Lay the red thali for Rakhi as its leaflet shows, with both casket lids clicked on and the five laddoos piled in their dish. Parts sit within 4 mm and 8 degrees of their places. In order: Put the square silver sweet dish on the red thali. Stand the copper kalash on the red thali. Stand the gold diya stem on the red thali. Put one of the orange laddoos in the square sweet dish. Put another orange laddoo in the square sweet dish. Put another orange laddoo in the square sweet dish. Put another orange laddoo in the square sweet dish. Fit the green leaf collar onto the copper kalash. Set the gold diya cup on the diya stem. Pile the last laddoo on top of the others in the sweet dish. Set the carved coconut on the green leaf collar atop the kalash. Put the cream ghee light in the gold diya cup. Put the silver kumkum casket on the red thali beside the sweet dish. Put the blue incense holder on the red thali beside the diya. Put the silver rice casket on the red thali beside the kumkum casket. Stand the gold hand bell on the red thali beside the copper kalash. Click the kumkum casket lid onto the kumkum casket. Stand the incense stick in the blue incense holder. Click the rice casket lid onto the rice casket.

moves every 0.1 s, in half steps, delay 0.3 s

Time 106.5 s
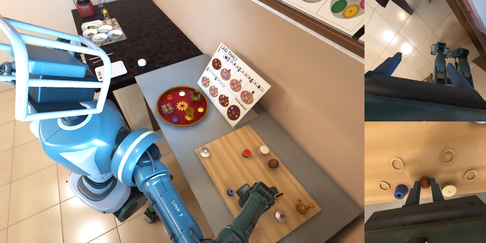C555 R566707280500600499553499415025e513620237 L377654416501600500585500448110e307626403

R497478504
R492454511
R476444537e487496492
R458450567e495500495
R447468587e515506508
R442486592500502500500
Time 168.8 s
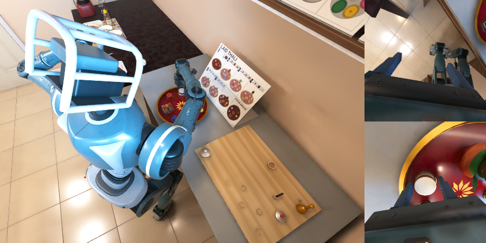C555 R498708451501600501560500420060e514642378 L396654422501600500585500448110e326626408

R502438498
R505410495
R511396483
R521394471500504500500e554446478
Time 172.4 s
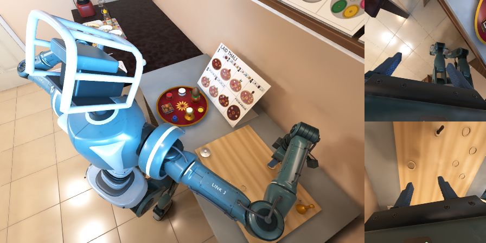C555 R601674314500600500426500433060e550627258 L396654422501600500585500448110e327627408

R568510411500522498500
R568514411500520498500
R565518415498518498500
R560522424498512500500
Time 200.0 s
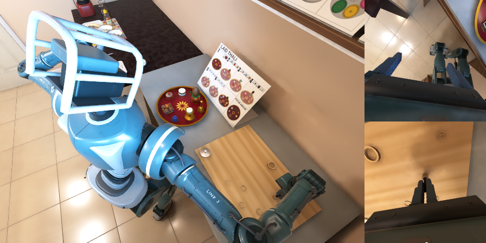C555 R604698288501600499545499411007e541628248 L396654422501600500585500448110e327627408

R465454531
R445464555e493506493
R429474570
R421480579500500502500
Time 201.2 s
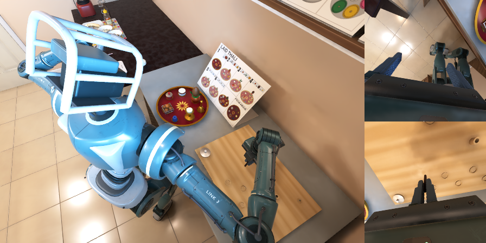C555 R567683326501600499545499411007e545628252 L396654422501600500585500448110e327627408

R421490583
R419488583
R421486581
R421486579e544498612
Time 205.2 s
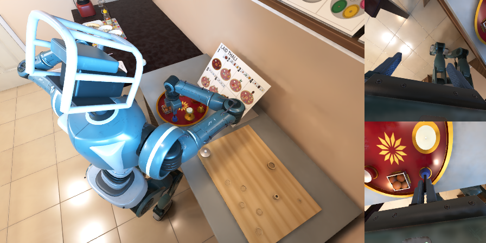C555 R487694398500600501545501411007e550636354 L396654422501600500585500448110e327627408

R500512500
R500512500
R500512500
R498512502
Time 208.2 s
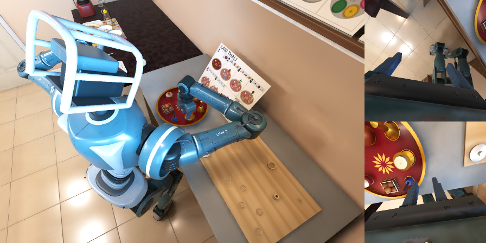C555 R509682380500600501545501411034e565629324 L396654422501600500585500448110e327627408

R574562440
R574554434
R577538429
R580520423
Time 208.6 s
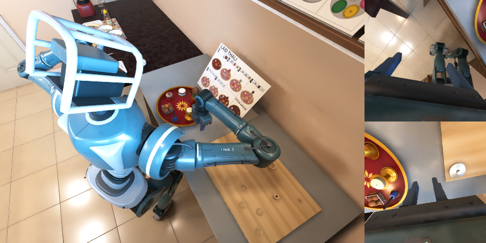C555 R526691367500600501545501411034e566633300 L396654422501600500585500448110e327627408

R577508420
R569502419
R560500422
R546500434
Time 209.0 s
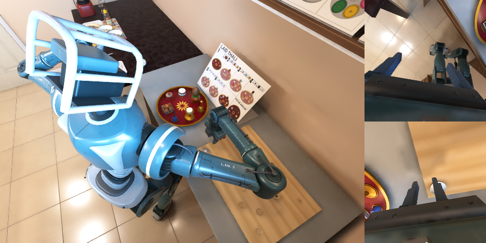C555 R542698352500600501545501411034e561631277 L396654422501600500585500448110e327627408

R531500452
R516500472
hold
hold
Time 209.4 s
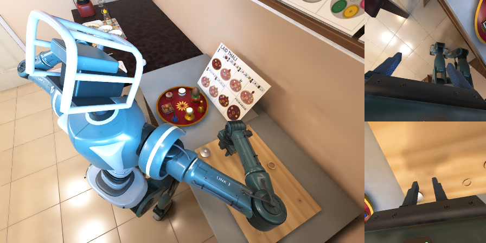C555 R554698336500600501545500411034e553628262 L396654422501600500585500448110e327627408

R500500500
hold
B500502500
B498507500
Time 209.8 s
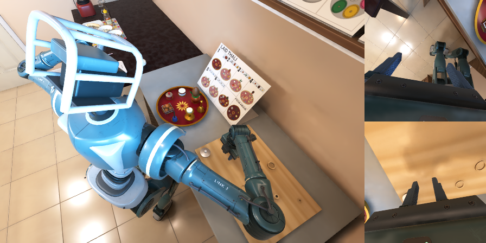C555 R555698334500600500545500411034e552627260 L396654422501600500585500448110e327627408

B496515500
B494523500
B493529500
B493532500
B492534501
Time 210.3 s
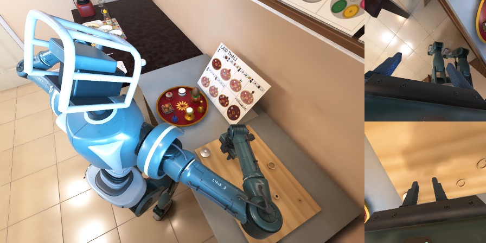C555 R551698335500600500545500411034e547627262 L392654423500600501585500448110e321627410

B492533501
B493529500
B495523500
B496517500
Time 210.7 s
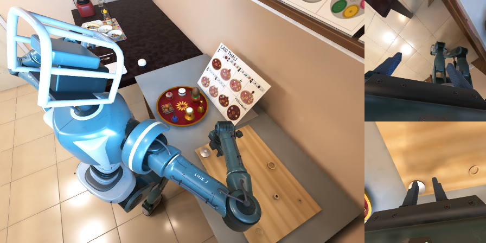C555 R538698340500600500545500411034e533627267 L379654427501600500585500448110e308627414

B498509500
hold
hold
hold
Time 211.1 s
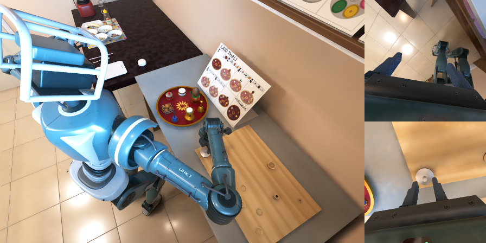C555 R529698343500600500545500411034e526627269 L370654430501600500585500448110e300627417

hold
hold
hold
R502514500
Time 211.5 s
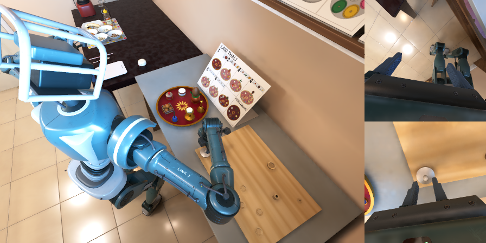C555 R529698343500600500545500411034e526627269 L370654430501600500585500448110e301627417

R502526498
R502532498
R502530500
R500524502
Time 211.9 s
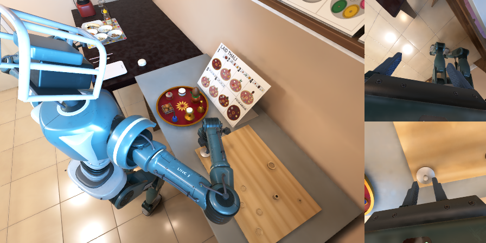C555 R529701343500600500545500411034e527627269 L370654430501600500585500448110e301627417

R500516500
R500508500
hold
hold
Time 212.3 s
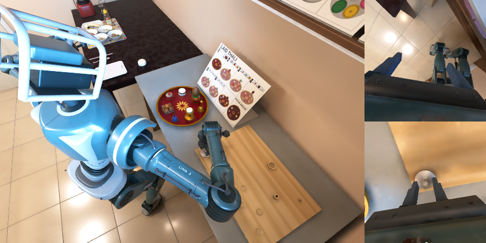C555 R529706343500600500545500411034e527628271 L370654430501600500585500448110e301627417

hold
R500500500500500500466
hold
hold
hold
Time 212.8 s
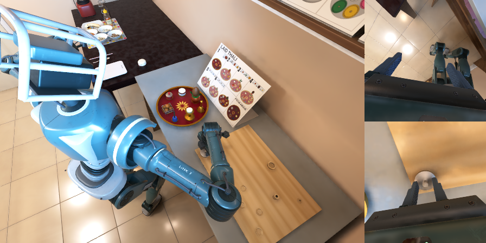C555 R529706343500600500545500411034e528628271 L370654430501600500585500448110e301627417

hold
hold
hold
hold
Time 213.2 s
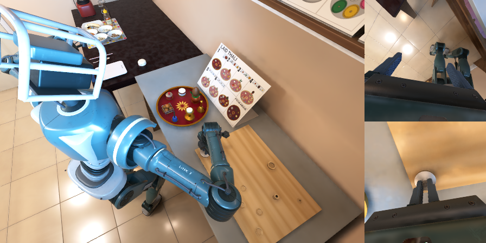C555 R529706343500600500545500411012e528628271 L370654430501600500585500448110e301627417

R499476504
R496450514
R486434540
R475434571
R470444593
R464456604
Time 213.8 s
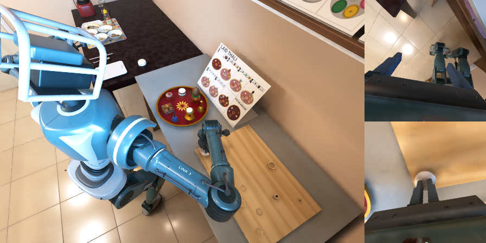C555 R529700345500600500545500411012e528628272 L370654430501600500585500448110e301627417

R462468608
R460474609e534506626
R460480609e522500625
R460482609e509500629
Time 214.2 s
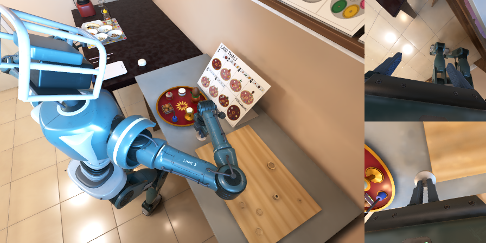C555 R521688367500600500545500411012e538632293 L370654430501600501585500448110e301627417

R457488611
R459492613
R461494613
R463496612
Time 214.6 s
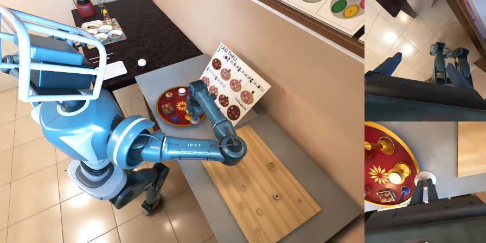C555 R513685387500600500545500411012e541632320 L370654430501600501585500448110e301627417

R465498612
R469498615
R474498618
R478500618
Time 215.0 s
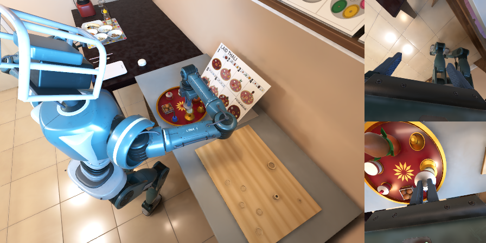C555 R505684410500600500545500411012e535633344 L370654430501600501585500448110e301627417

R483506615
R488518605e427496582
R496544584e434508565
R501564559
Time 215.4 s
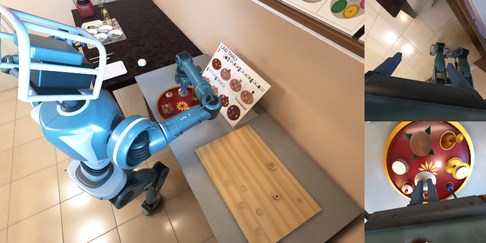C555 R499683435501600500545499411012e522633366 L370654430501600501585500448110e301627417

R503566533
R504550513
R504526503
hold
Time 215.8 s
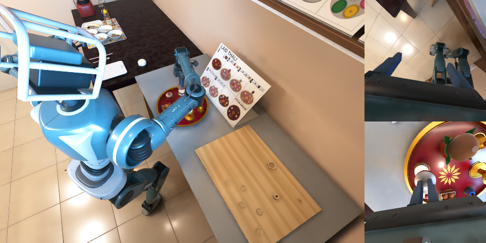C555 R498694451501600500545500411012e510636376 L370654430501600501585500448110e301626416

hold
hold
R502502500
R500508500
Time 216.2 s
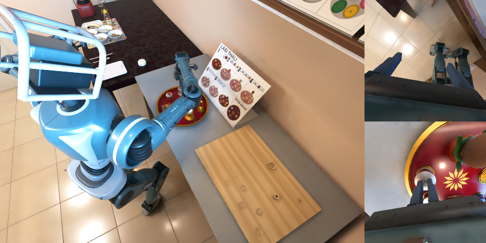C555 R498697451501600501545500411012e509638376 L370654430501600500585500448110e301626416

R500512500
R500512500
R500512500
R500512500
R500512500
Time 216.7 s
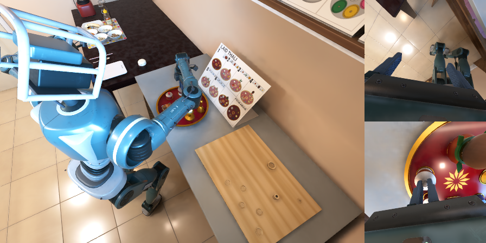C555 R498699451501600500545500411012e509639376 L370654430501600500585500448110e300626416

R500512500
R500512500
R500514500
R500520500
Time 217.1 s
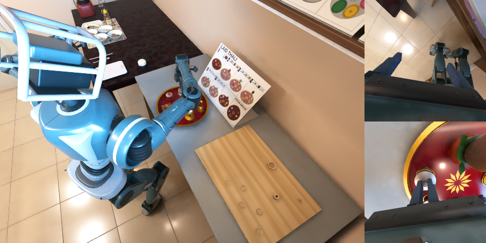C555 R498701451501600501545500411012e509640376 L370654430501600500585500448110e301626416

R500524500
R500502500
hold
hold
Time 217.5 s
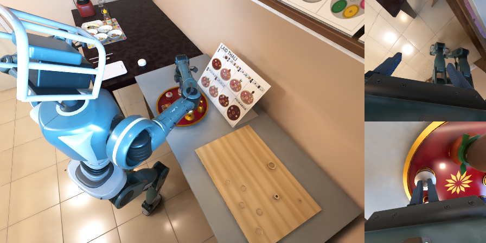C555 R498702451501600501545500411012e509641376 L370654430501600501585500448110e301626416

hold
hold
hold
R502498500500500500540
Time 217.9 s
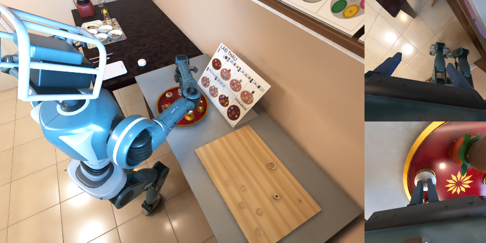C555 R498702451501600501545500411012e509641376 L370654430501600500585500448110e300627416

R502498500500500500540
R500498500500500500540
R500500500500500500540
R500500500500500500540
R500500500500500500540
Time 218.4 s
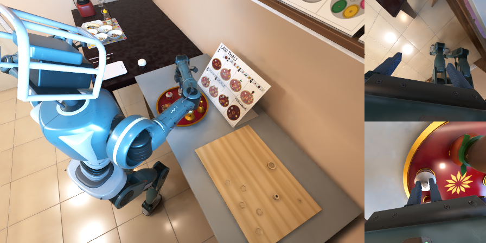C555 R498702451501600501545500411029e509640376 L370654430501600500585500448110e301626416

R500500500500500500539
hold
hold
hold
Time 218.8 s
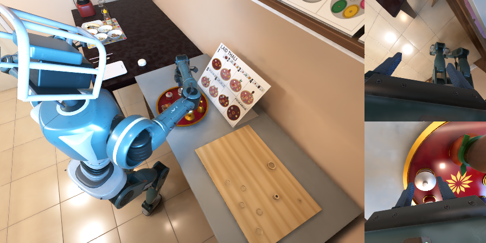C555 R498702451501600501545500411065e509640376 L370654430501600500585500448110e301626416

hold
hold
hold
R500484498
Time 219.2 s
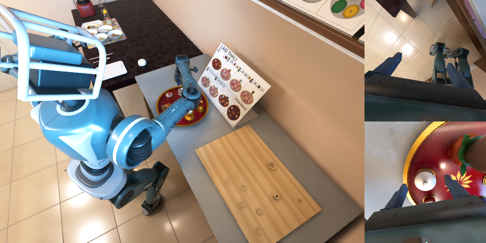C555 R498702451501600501545500411090e509640376 L370654430501600500585500448110e301626416

R500462498
R496434497502502498500
R489414494
R474412482503508494500
R458422469503516490500e520458487
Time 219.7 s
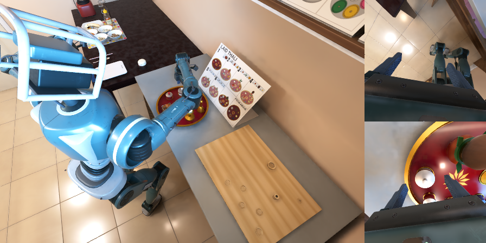C555 R498695451502600501545500411090e510637376 L370654430501600500585500448110e301626416

R447440464504522488500
R447452464502524488500
R449464464501524490500
R451468464501526490500
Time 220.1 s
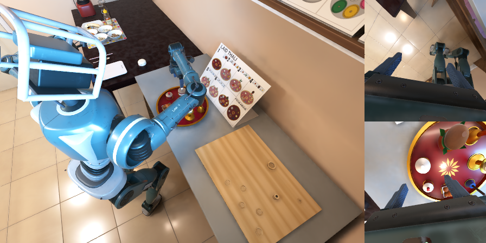C555 R490678446508600504536501407090e514629373 L370654430501600500585500448110e300626416

R451474464501526490500
R450476466501526490500e486472510
R448476466499526490500e482452510
R449474464499524490500e478440509
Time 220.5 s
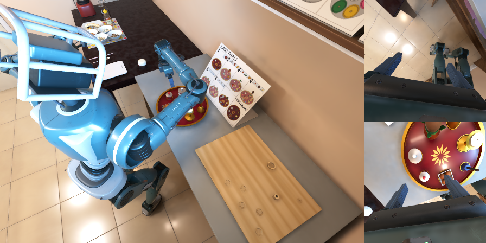C555 R480671438516599504518501402090e513626374 L370654430501600500585500448110e300626416

R451476464499522490500e474446510
R452480467499520490500e470446510
R460484472499514492500e473454508
R471488479499506494500e479466505
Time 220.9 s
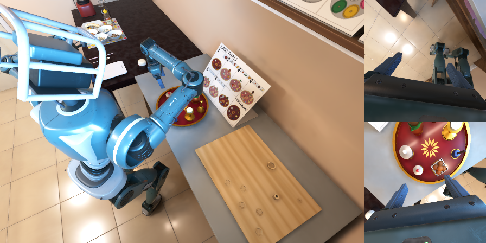C555 R469666431524597501501501400090e509615376 L370654430501600500585500448110e301627417

R486494488e490480501
R495498495e496492499
R500500500500502500500
hold
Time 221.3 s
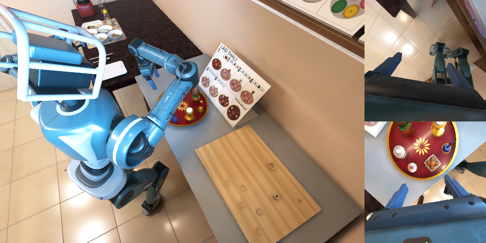C555 R463664427528596499495501400090e505608377 L370654430501600500585500448110e300626416

R500500500500500500500
hold
hold
hold
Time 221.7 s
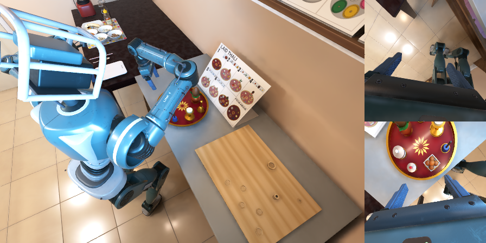C555 R463664427528596499494501400090e504608377 L370654430501600500585500448110e301627417

hold
hold
hold
hold
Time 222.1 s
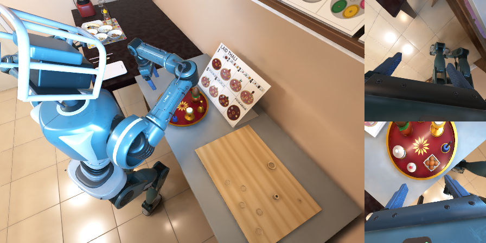C555 R463664427528596499494501400090e504608377 L370654430501600500585500448110e301627417

hold
hold
hold
hold
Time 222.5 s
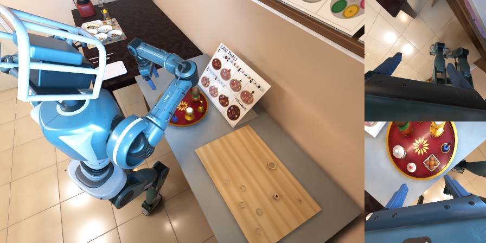C555 R463664427528596499494501400090e504608377 L370654430501600500585500448110e301627417

done
